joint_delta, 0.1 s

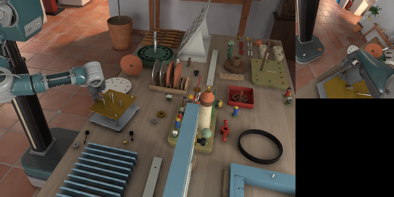R joints 57 50 -67 91 106 -82 -83, 469 -156 897, 0 0 -100, -45 89 0, 18, tips 15 30 124, 23 63 126, 6 64 125, -10 40 66, -21 39 59. Torso joints 733. Base. Camera 952 -995 1622, -21 76 -62, 97 25 -2

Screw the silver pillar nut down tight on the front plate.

R501500500499500499500501t500498500i500501500m500501500r500500500l500500500 B500500500
